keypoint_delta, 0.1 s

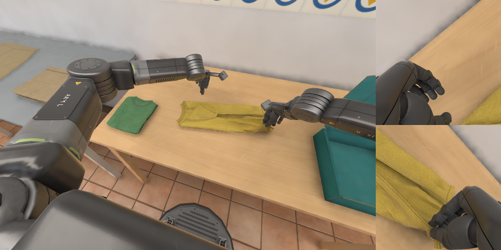R 318 489 364, -1 100 -7, 12 7 99, 0, tips 14 42 124, 22 51 126, 4 51 125, -13 47 121, -28 49 109. L 71 476 568, 3 100 8, -32 9 -94, 30, tips 15 -25 124, 21 -69 125, 4 -69 125, -13 -70 122, -28 -72 109. Base. Head 18 51. Camera 564, -1 80 59, 100 2 0

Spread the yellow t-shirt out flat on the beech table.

R502505521499495479499499479t505532484i497482491m501491495r500501500l500500500 L500500500t500501500i500499500m500500500 B500500500
